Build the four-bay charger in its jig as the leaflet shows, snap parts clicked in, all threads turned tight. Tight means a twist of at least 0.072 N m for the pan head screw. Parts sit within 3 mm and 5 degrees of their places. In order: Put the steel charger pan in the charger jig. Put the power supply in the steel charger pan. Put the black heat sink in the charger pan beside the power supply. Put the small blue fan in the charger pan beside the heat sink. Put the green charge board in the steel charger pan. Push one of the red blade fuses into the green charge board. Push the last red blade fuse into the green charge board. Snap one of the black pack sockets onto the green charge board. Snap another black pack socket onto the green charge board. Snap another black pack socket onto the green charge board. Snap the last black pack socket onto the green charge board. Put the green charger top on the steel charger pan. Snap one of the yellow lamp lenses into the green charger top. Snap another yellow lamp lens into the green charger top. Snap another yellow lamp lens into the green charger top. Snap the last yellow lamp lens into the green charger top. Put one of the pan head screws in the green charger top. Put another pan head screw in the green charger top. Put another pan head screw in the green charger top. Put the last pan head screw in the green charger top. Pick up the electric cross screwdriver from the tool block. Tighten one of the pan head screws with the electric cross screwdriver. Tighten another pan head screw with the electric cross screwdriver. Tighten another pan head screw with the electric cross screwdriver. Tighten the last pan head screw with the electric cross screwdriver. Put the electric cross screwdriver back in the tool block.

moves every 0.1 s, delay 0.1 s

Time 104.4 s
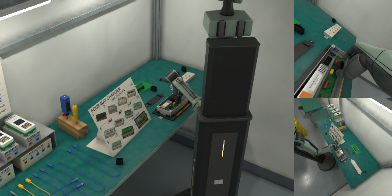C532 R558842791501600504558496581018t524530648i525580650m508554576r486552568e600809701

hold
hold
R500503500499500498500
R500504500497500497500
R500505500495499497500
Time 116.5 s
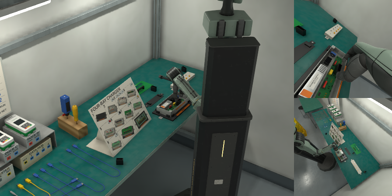C532 R558839791499600501557500582032t519521649i520592651m508552593r487548579e599809702

Rt500471498i509528498m499560552
Rt500477497i509519498m500561532
Ri506512498m503543510
Rm502521501
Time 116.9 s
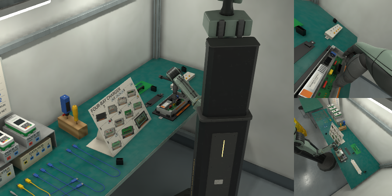C532 R558839791499600501557500582109t519489648i529623650m506612650r487548579e599809702

hold
hold
hold
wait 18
R499498500t500503501i500499500
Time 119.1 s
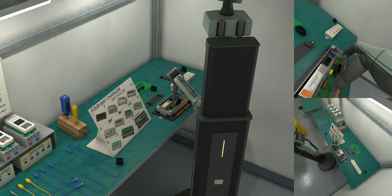C532 R558839791499600501557500582115t519487647i530625649m508626650r487548579e599809702

R494489499500495500500t500509502i500494501m500496500
R486478498500489500500t500512501i500491500m500493499
R473468494500479500500t500513500i500489500m500490499
R461462489499470500500t500510500i500490500m500489500
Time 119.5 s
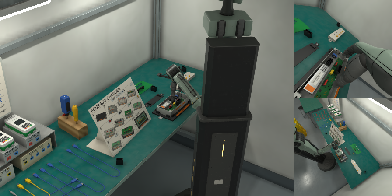C532 R551830789499600501541500591099t519499649i530615650m508619649r487548579e598809703

R453460483499465500500t500509499i500490500m500489500
R450462477499463500500t500509500i500489500m500489500
R450467471499462500500t500511500i500489500m500489500
R451470466499461501500t500511500i501489500m500489500
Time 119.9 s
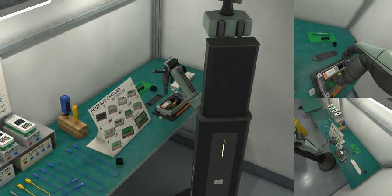C532 R530814779500600500487500599074t519510649i530602650m508605650r487548579e592809708

R453474460499461501500t500511500i500489500m500489500
R455479454499461501500t500510500i500489500m500489500
R458485449498461502500t500509500i500489500m500489500
R462489446498462502500t500509500i500495500m500489500
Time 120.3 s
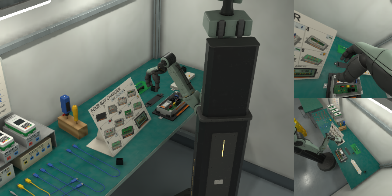C532 R511804759500600500434500575048t519523649i531588650m508591650r487548579e586808710

R466495443499462502500t500502500i500495500m500495500
R470500440499461502500t500502500m500496500
R475507438499461501500i500498500m500499500
R479512437499462501500t501511498i500495499m500494499r500500498
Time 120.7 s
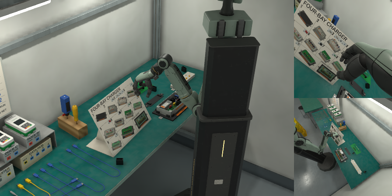C532 R497804733499600500403499526038t519527649i531584650m508584650r487548579e584808709

R483518436499463501500t500502500i500499500m500499500r500500501
R486522437499463501500t500506499i500497499m500497499r500500499
R488528440499463501500t500496501i500502501m500502501r500500501
R488533442498464500500
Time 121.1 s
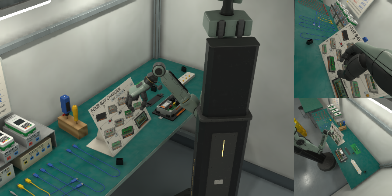C532 R491813706499600501405499470030t520532648i531581649m508582649r487548579e585808706

R483535444498464500500t500497501
R478533446498464500500
R475528447499464500500
R473524447499463500500
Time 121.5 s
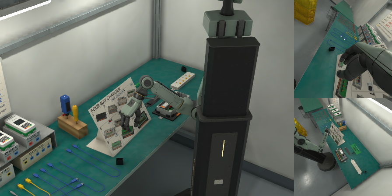C532 R482827682500600501435501424035t520529649i531583650m508583650r487548579e576807704

R475520449499465500500
R479518452499468500500
R483518454499471500500
R486521458499473500500
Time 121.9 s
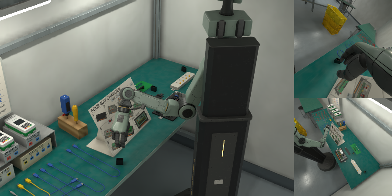C532 R473835660500600501480501402035t520529649i531583650m508583650r487548579e556800699

R490522465499478500500
R494520480499487500500
R498515493
R501507499
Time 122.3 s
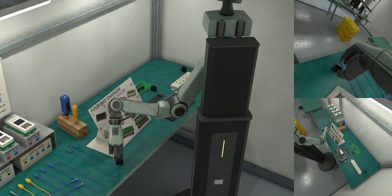C532 R470844650501600501502501400035t520529649i531583650m508583650r487548579e548796695

R501502500499500501500
hold
hold
R500500500
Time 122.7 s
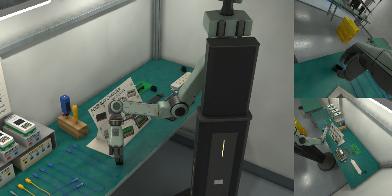C532 R470844650500600500502500400035t520529649i531583650m508583650r487548579e548796695

hold
hold
R501506500t500504500i500496500m500497500
R500511500t500506500i500494500m500494500
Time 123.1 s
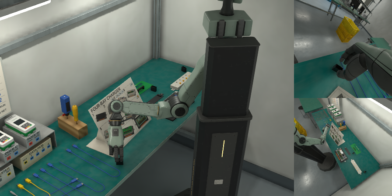C532 R470845650500600500502500400034t520530649i531582650m508583650r487548579e549796695

R500512500t500506500i500494500
R500509500t500505500i500493500m500494500
R501505501t500505500i500494500m500494500
Rt500505500i500493500m500494500
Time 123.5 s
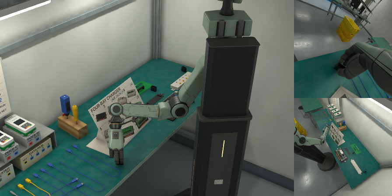C532 R470849650500600500502500400019t520537649i531574650m508575650r487548579e549796695

R500500500t499505500i500493500m500494500
Rt500501499i500498499m500499499
Rt501515495i499493497m500494497r500500499
Rt503529488i497487494m499488493r500500496
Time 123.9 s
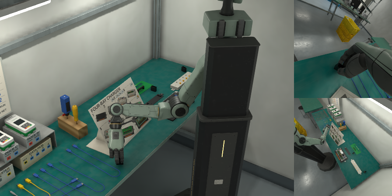C532 R470849650500600500502500400014t520538649i531571650m508572650r487548579e549796695

Rt505538483i497482492m499483491
Rt505536484i497481492r500500496
Rt504535485m499483492r500500497
Rr500500497
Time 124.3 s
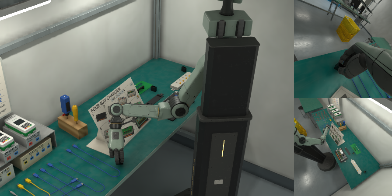C532 R470849650500600500502500400012t520541648i532571650m509572649r487549574e549796695

Rr500501497
hold
R500498500t505535485r500501497
R500487501
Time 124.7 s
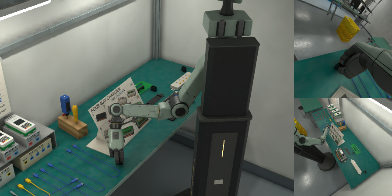C532 R470849650500600500502500400012t520541648i532571650m508572650r487550571e549796695

R501474504500501500500r500501497
R506464515500506500500
R512459529500511499500
R518466544500516499500r500501499
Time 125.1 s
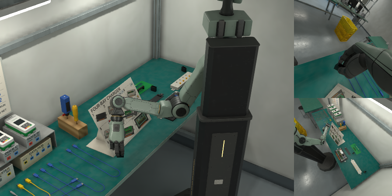C532 R472834657500600500493500400012t520541648i532571650m508572650r487551568e552798698

R523477555500520499500
R526488561500523499500
R527495562500524499500
R529500562500524499500
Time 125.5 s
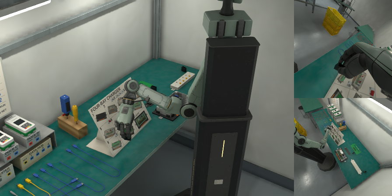C532 R483827683499600499460499408012t520541648i532571650m508572650r487551568e569805706

R531501562501524499500
R532501561501524499500
R533501560501524499500
R533501559501524499500
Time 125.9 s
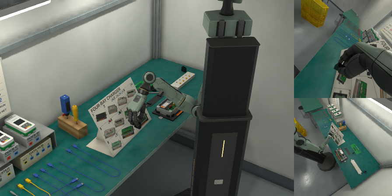C532 R496827709499600498430498429012t520541648i532571650m508572650r487551568e586808708

R534501559501524499500
R535501558502524498500
R536501556502524498500
R536501554501523499500
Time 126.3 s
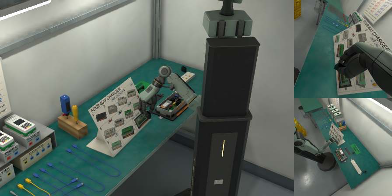C532 R511827735499600499409499458012t520541648i532571650m508572650r487551568e597809704

R537502553501523499500
R538501553502524498500
R539501553501523498500
R541501553501523499500
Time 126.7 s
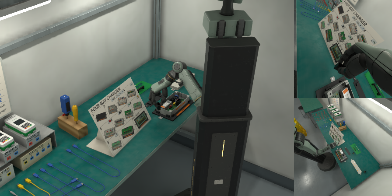C532 R528827758499600498400499492012t520541648i532571650m508572650r487551568e599809702

R542501553501524499500t506535484i495481492
R544501553501524498500
R545500553501524498500
R546503551501524498500
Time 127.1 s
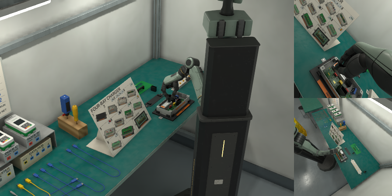C532 R547827781499600498404499528011t520541648i530571650m508572649r487551568e598809704

R546506549501524498500
R539514541501520498500
R527525528501514499500
R515528515502508499500
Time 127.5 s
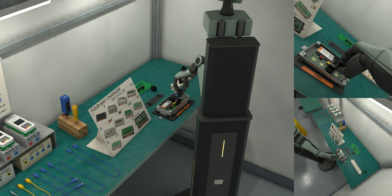C532 R563834799499600498416500555011t520541648i529572650m508571649r487551568e598809708

R506523506
R501514501
hold
hold
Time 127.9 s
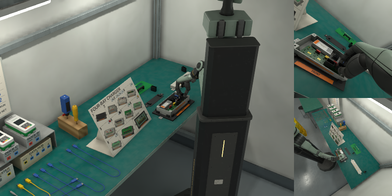C532 R564840800499600500418500557011t520541648i529572650m508571649r487551568e598809706

hold
Rt505534485
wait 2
R501504500499499501500
R501507500499498502500
